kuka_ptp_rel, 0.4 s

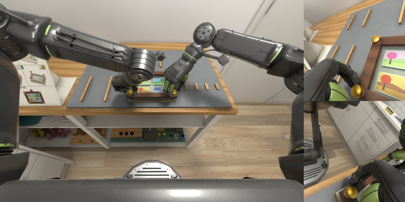R joints 93 38 -91 91 128 -79 -74, 423 -100 75, -1 0 -100, -56 83 0, 29, tips 14 25 124, 24 69 125, 6 69 125, -10 40 66, -21 39 59. L joints 111 19 -108 116 81 -101 141, 421 93 73, -1 1 -100, -67 -75 0, 30, tips 15 -24 124, 24 -69 125, 7 -69 125, -10 -40 66, -21 -39 59. Torso joints 317. Base. Head 0 54. Camera 96 -1 456, 59 0 -81, 0 -100 0

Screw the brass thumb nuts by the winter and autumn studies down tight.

R: PTP_REL {A1 -0.59, A2 -12.97, A3 0.64, A4 -12.53, A5 -1.66, A6 -23.67, A7 -31.28}
R: GRIP(18.0)
R: SET_thumb({thumb_x 0.4, thumb_y 10.6, thumb_z -0.1})
R: SET_index({index_x -0.7, index_y -10.0, index_z 0.3})
R: SET_middle({middle_x 0.8, middle_y -6.4, middle_z 0.0})
L: PTP_REL {A1 3.21, A2 -8.87, A3 -7.38, A4 -17.75, A5 23.92, A6 -1.87, A7 25.00}
L: GRIP(20.9)
L: SET_thumb({thumb_x 0.5, thumb_y -5.5, thumb_z 0.0})
L: SET_index({index_x -0.8, index_y 7.0, index_z 0.0})
L: SET_middle({middle_x 0.0, middle_y 6.4, middle_z -0.2})
